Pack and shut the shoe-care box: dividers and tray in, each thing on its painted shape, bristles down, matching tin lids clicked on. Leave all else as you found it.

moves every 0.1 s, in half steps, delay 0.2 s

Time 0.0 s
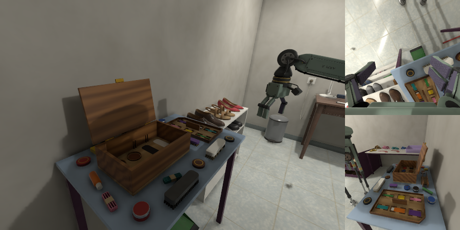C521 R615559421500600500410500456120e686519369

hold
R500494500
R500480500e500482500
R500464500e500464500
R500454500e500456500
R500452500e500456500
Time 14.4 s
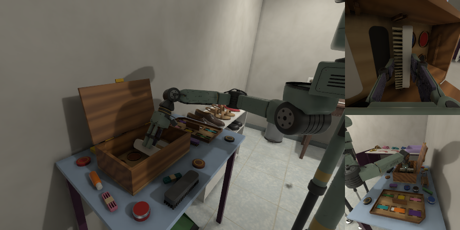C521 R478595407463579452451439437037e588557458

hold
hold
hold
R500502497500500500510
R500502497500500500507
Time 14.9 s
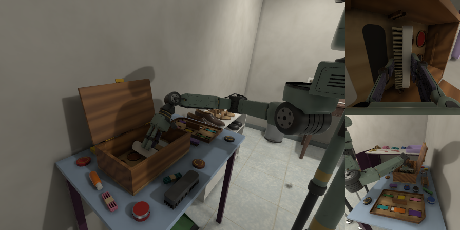C521 R477596406460576449454435440037e589559458

hold
hold
R502500504
R507500511
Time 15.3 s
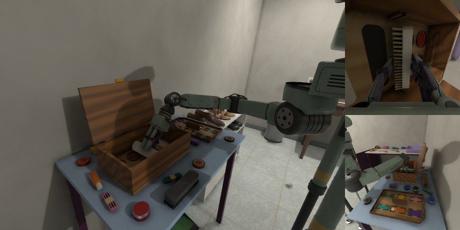C521 R477596406460576448454435440044e589559458

R511500515
R513500516
R514500517
R513500516
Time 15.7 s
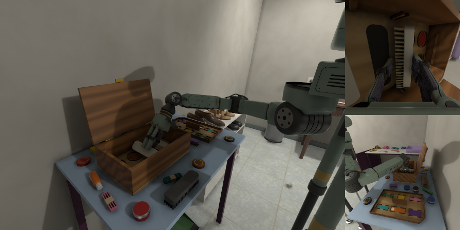C521 R478596408460576448454435440044e591560458

R508500512
R505500507
hold
hold
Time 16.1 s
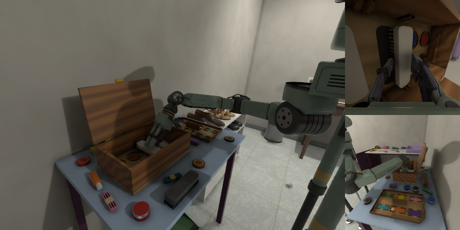C521 R481596411460576448454435440044e594560459

hold
R506482508
R513466516501500498503
R511464515508500494500
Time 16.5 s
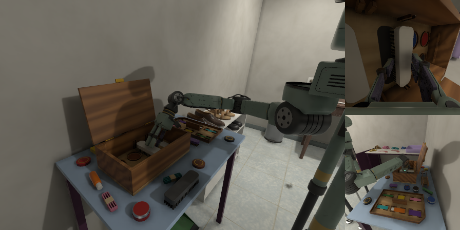C521 R482595412460576448454435440044e594559459

R505470507517500486514
R498474499525500480500
R494478492531500476515
R489480485536500473500
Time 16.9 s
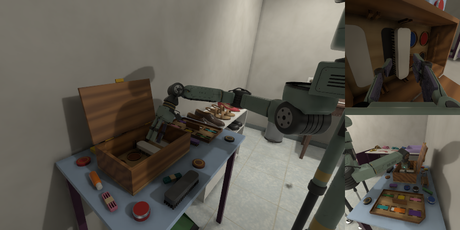C521 R483588414468585458448447433058e590547460

R486478480540500469500
R484478479540500469500
R487482481536500473500
R489486485528500479500
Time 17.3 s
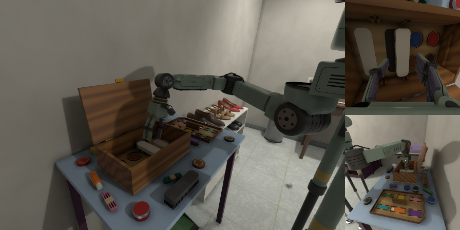C521 R481584411486597481441476423066e576532456

R492490491517500486500
R498494496508498494500
R498498499
R500500500500500500500
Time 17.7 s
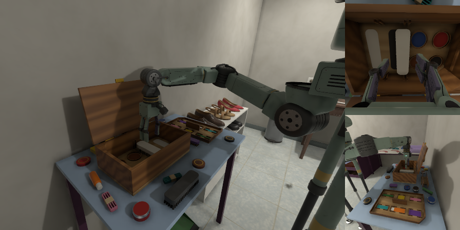C521 R478581408500600499439499421066e561521447

hold
R500504500
R500524497
R498544496501500498500
R497556497
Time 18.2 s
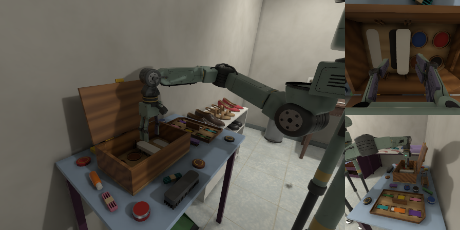C521 R478582408500600499439499421066e560521446

R498560499
R500552500
R500536500
R500520500
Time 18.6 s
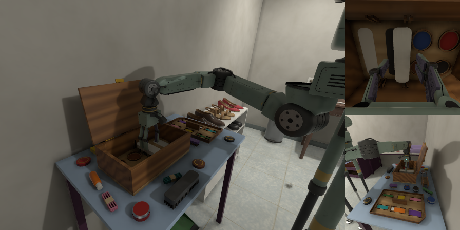C521 R478594407501600500439501421066e559527447

hold
hold
R502500501500500500468
hold
R500500500
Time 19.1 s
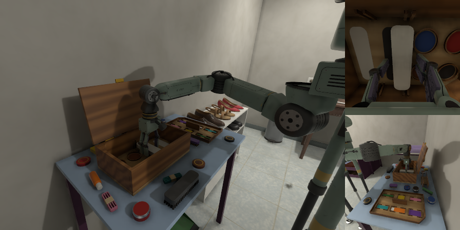C521 R478598407501600500439500421066e559528447

hold
hold
hold
hold
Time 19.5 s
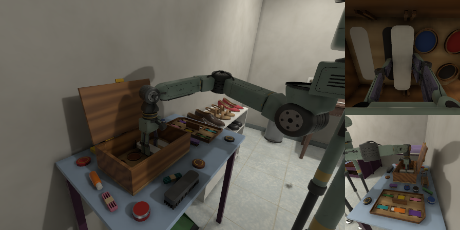C521 R478598407501600500439500421046e559528447

hold
hold
hold
R500480500
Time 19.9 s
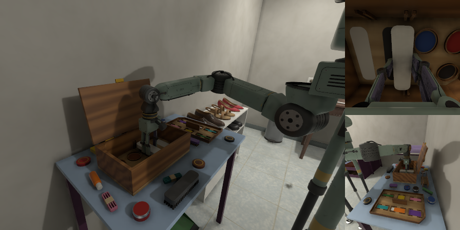C521 R478598407501600500439500421043e559528447

R503462503
R519456521507486495500
R536464541512474489500
R550474561517484486500
